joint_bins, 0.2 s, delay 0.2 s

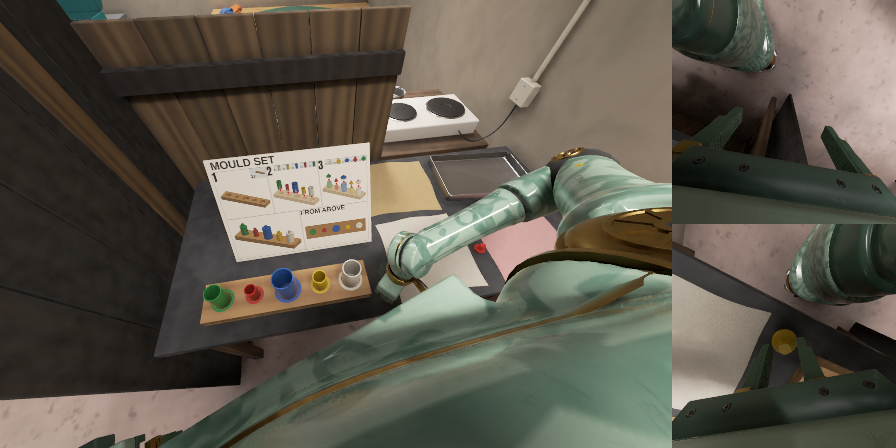R joints 54 64 -105 134 62 -81 84, 220 -249 37, -1 1 -100, -37 93 1, 34. L joints -31 6 19 141 145 136 121, 171 327 65, 0 0 -100, 1 100 0, 110. Torso joints 382. Base. Head -28 55. Camera 115 -33 627, 50 -26 -82, -46 -89 0

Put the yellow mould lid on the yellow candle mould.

128 127 128 127 128 128 128 79 128 128 128 128 128 128 128 255 128 128 128 128 128 128
